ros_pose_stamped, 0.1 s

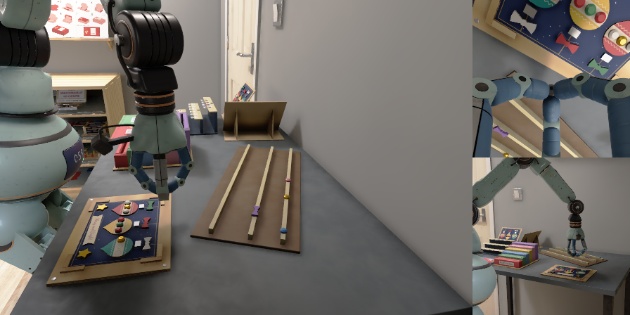R 315 -388 70, 0 0 -100, -4 100 0, 6, tips 0 -11 133, 10 6 134, -9 5 133. Base. Camera 349 -848 336, 18 90 -40, 98 -19 2
pose: {position: {x: 0.3150, y: -0.3876, z: 0.0695}, orientation: {x: -0.019, y: 1.000, z: 0.000, w: 0.001}}
gripper: {position: 0.0059}
thumb: {thumb_x: 0.0000, thumb_y: -0.0111, thumb_z: 0.1332}
index: {index_x: 0.0095, index_y: 0.0056, index_z: 0.1336}
middle: {middle_x: -0.0092, middle_y: 0.0054, middle_z: 0.1331}
base: {forward: 0.0000, left: 0.0000, turn_left: 0.000}

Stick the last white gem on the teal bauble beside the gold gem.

pose: {position: {x: 0.2751, y: -0.4195, z: 0.0594}, orientation: {x: -0.014, y: 1.000, z: -0.003, w: -0.001}}
gripper: {position: 0.0000}
thumb: {thumb_x: 0.0000, thumb_y: -0.0056, thumb_z: 0.1296}
index: {index_x: 0.0025, index_y: 0.0016, index_z: 0.1286}
middle: {middle_x: -0.0022, middle_y: 0.0004, middle_z: 0.1271}
base: {forward: -0.0002, left: -0.0002, turn_left: 0.000}
